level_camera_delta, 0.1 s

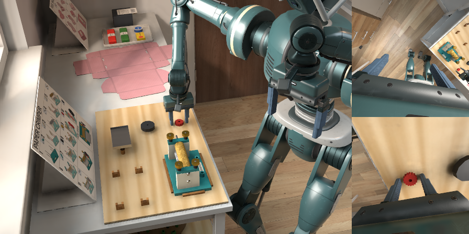R -29 1042 1421, -1 100 8, -98 0 -21, 50. L 238 587 789, 0 100 0, -66 0 75, 110. Base. Camera 1065, -2 58 81, 100 4 0

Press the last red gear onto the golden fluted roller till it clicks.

R500501500500500500500 L500500500 B500500500
